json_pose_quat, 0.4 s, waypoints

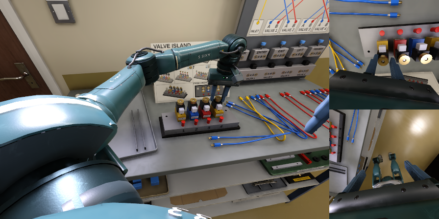R 349 -51 1206, 0 0 -100, 0 -100 0, 110. L 583 249 1017, 1 0 -100, -61 79 0, 33. Base. Head 46 40. Camera 89 61 1355, 54 55 -64, 72 -70 0
{"right": {"position": [0.349, -0.051, 1.206], "rotation": [0.001, -1.000, 0.001, 0.000], "gripper": 0.110}, "left": {"position": [0.583, 0.249, 1.017], "rotation": [0.002, -0.321, 0.947, -0.002], "gripper": 0.033}, "base": [0.000, 0.000, 0.000], "head": [0.799, 0.696]}

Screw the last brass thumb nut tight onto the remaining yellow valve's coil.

{"left": {"rotation": [0.000, -0.592, 0.806, -0.003]}, "head": [0.797, 0.696]}
